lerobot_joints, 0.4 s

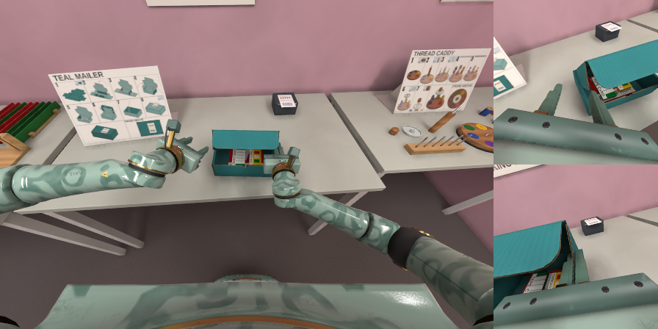R joints 34 28 -64 106 -21 -76 103, 554 -112 932, 99 0 -16, 0 -100 1, 2. L joints 69 54 -88 130 27 -74 79, 507 160 986, 83 -22 -52, -42 -86 -30, 51. Torso joints 347. Base. Head 0 53. Camera 136 1 1375, 60 0 -80, 0 -100 0
{"right_j1.pos": 33.7, "right_j2.pos": 27.5, "right_j3.pos": -64.2, "right_j4.pos": 105.6, "right_j5.pos": -20.9, "right_j6.pos": -75.9, "right_j7.pos": 103.4, "right_grip.pos": 2, "left_j1.pos": 68.9, "left_j2.pos": 54.3, "left_j3.pos": -88.1, "left_j4.pos": 129.9, "left_j5.pos": 27.5, "left_j6.pos": -74.2, "left_j7.pos": 79.3, "left_grip.pos": 46, "t1.pos": 347.2, "forward.pos": 0.0, "left.pos": 0.0, "turn_left.pos": 0.0, "pan.pos": -0.1, "tilt.pos": 53.0}

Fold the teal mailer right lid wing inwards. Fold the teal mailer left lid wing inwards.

{"right_j1.pos": 33.7, "right_j2.pos": 27.6, "right_j3.pos": -64.0, "right_j4.pos": 105.8, "right_j5.pos": -20.3, "right_j6.pos": -76.0, "right_j7.pos": 103.2, "right_grip.pos": 0, "left_j1.pos": 93.7, "left_j2.pos": 49.1, "left_j3.pos": -91.4, "left_j4.pos": 122.9, "left_j5.pos": 76.2, "left_j6.pos": -76.7, "left_j7.pos": 43.9, "left_grip.pos": 55, "t1.pos": 346.0, "forward.pos": -0.1, "left.pos": 0.1, "turn_left.pos": 0.0, "pan.pos": -0.2, "tilt.pos": 53.1}
